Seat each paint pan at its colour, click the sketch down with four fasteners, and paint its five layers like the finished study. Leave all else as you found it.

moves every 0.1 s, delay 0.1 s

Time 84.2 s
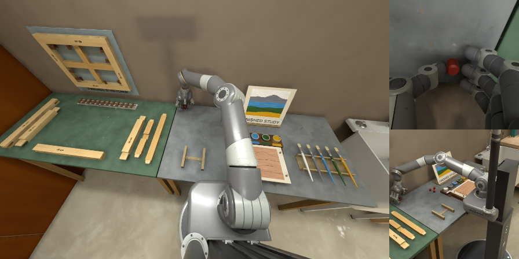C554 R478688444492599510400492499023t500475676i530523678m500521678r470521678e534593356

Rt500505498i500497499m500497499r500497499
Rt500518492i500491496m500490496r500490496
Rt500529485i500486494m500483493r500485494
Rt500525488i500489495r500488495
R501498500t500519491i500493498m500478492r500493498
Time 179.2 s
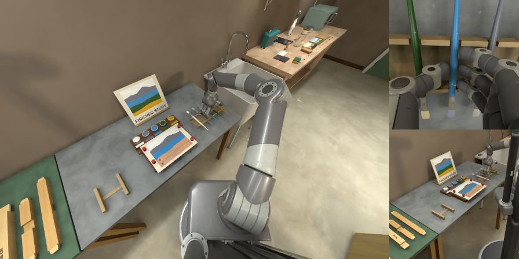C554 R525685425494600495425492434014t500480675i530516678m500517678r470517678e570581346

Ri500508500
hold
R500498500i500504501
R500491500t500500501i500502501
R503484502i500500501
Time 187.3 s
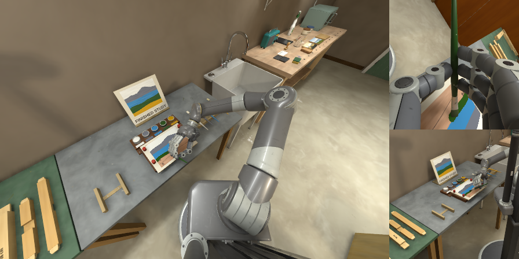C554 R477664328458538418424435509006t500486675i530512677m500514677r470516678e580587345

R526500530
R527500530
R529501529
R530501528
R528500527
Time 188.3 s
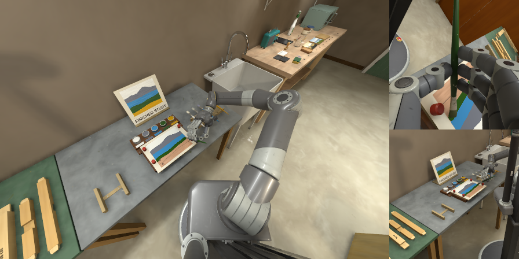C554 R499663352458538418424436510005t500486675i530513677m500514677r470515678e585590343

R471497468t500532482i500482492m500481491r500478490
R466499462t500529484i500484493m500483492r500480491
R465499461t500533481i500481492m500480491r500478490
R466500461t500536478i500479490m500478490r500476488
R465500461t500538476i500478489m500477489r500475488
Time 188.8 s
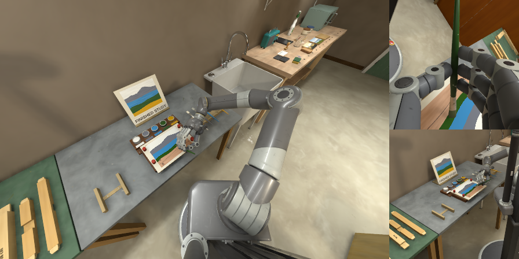C554 R483662334459538417424436509006t500486675i530513678m500514677r470515677e583585342

R465499461e491499504
R465500460
R465500460i500478490
R468500463
R481506478
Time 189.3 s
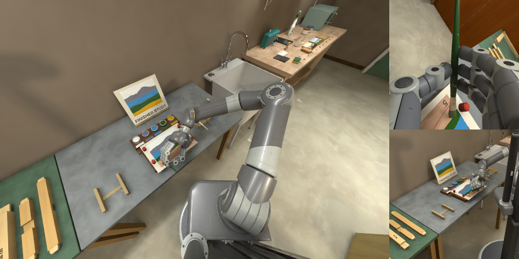C554 R464661312459538417423436509005t500486675i530513678m500514677r470515677e575584346

R495510495
R506507508
R513503515t500534480i500480491m500479490r500477489
R522502521t500537477i500479490m500477489r500473487
R531501526
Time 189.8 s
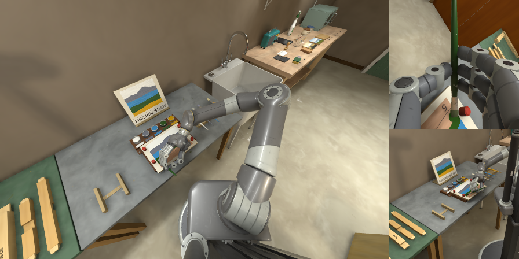C554 R465664313458538417424435509006t500486675i530512677m500514677r470516678e574586347

R532501527
R529501524
R528501528
R532501533
R535501536
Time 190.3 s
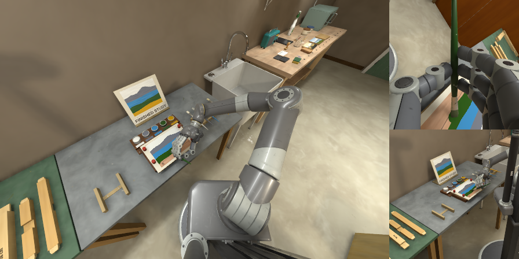C554 R481664327458538418424435509005t500486675i530512677m500514677r470516678e583586343

R537501535
R537501535
R534500534
R526500528
R517500519
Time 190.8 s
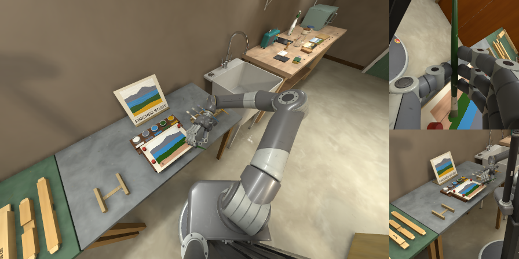C554 R500664345457538418424435509005t500486675i530512677m500514677r470516678e588588340

R508495509
R501490502
R498492499t500536479i500480491m500478490r500475488
Rt500531483i500482492m500481491r500478490
Rt500526487i500485494m500483493r500481492
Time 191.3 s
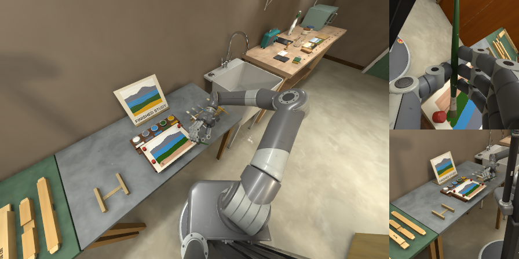C554 R502661349458538418424436509006t500486675i530513678m500514677r470515677e588587340

hold
R498499497r500481491
R484499483
R470500469
R463500463t500529484i500483492m500483492r500481491
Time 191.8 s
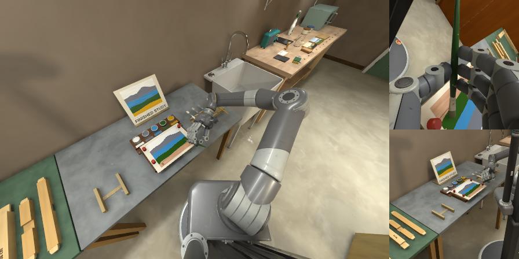C554 R497661343458538417424436510006t500485675i530513678m500514677r470514677e587586340

R463500463t500533481i500481491m500480491r500479490
R464500462t500536478i500479490m500478490r500476489
R464500462t500538477i500478489m500477489r500475488
R463499462
R463499463
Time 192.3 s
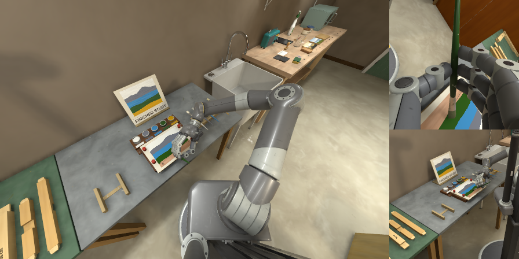C554 R478661323459538417424436509006t500485675i530513678m500514677r470514677e582583342

R463500463
R466501465
R479506478
R494510494
R506507506
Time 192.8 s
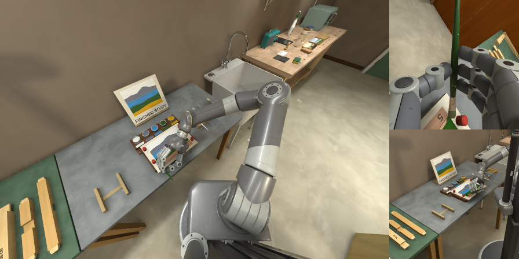C554 R462663307459538417423436509006t500485675i530513678m500514677r470514677e573583347

R514503513t500534480i500480490m500479490r500477489
R521502521t500538477i500479490m500477489r500474487
R527501527i500480491r500473487
R524501525
R516500518
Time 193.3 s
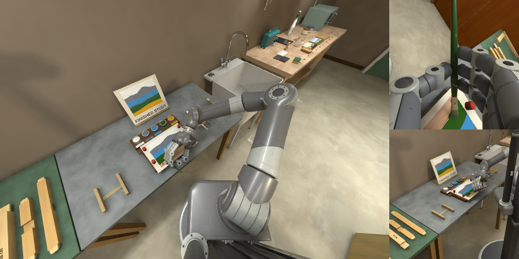C554 R472664316458538418424435509006t500485675i530512677m500514677r470516678e578584344

R507495509
R503491504
R512492512t500536479m500478490r500476488
R525497524t500531483i500482492m500481492r500479490
R531500531t500529485i500484493m500483492r500480491
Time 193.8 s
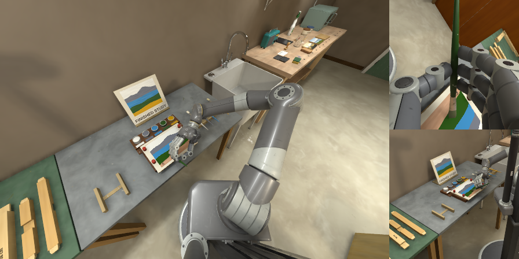C554 R478661323458538418424436509006t500485675i530512678m500514677r470514677e581582342

R532500531t500533482i500482492m500480491r500478490
R530500530t500536478i500479490m500478489r500476488
R529501528t500538476i500478489m500477489r500475487
R518506517t500538477
R507511506r500475488
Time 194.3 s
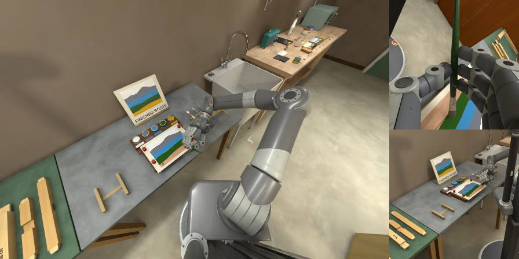C554 R494662339457538418424436510006t500485675i530513678m500514677r470514677e587584339

R504508504
R509503507t500534481i500481491m500480491r500477490
R517502512t500530483i500483492m500482491r500479490
R521501516t500534480i500482491m500479490r500475488
R518501515t500538477i500480490m500477489r500473486
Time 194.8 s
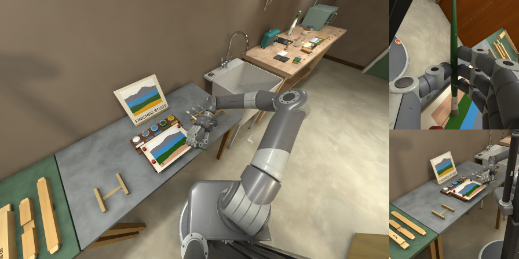C554 R500664343458538418424435509006t500485675i530511677m500514677r470516678e588587340

R512500511
R505495504i500480491
R499488500
R497479499t500536479i500480491m500478490r500476489
R499475505501499499500t500531483i500482492m500481492r500479491
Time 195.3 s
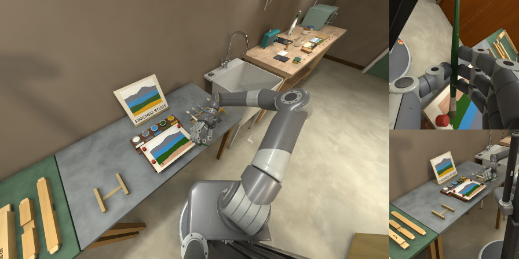C554 R504660347458538418424436509006t500485675i530513678m500514677r470514677e589586339

R507484523508497497500t500527486i500485493m500484493r500481492
R514497543516495496500
R517505552520493496500t500531483i500482492m500481491r500479490
R518508553520493496500t500534480i500480490m500479490r500477489
R518509553520493496500t500538477i500478489m500477489r500475488
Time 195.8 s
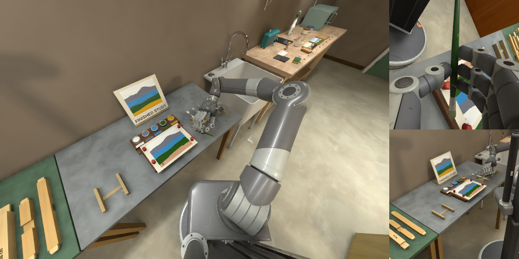C554 R509656363465556425421440492006t500485675i530513678m500514677r470514677e583579339

R519509554520494496500e486499507
R520510555521494495500e488500506
R520510554521494495500e489500506
R519510554521494495500
R519511554521494496500
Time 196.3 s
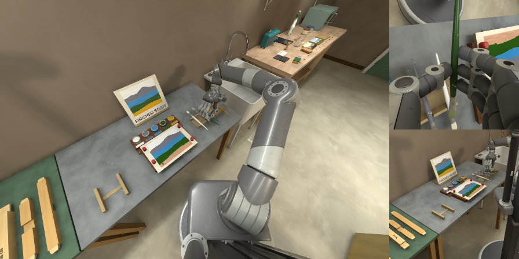C554 R521662396480584450419457460006t500485675i530513678m500514677r470514677e575578343

R520511553521493496500
R520511553521493495500
R519512552521494495500e499507503
R518515549520494496500e504509502
R514520537516496497500e505510503
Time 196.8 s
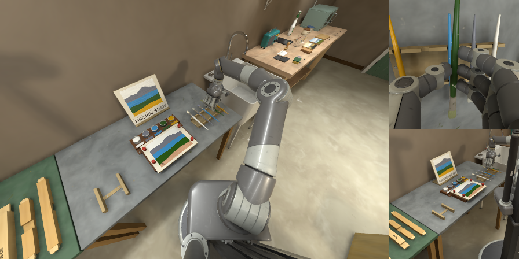C554 R532668425491598482423482439006t500485675i530513678m500514677r470514677e571580346

R509524524510497498500e504512504
R504524512e502512504
R502519505e502510503
R501511501502500500500t500536479i500479490m500478490r500476489
Rt500531483i500482492m500481491r500479490
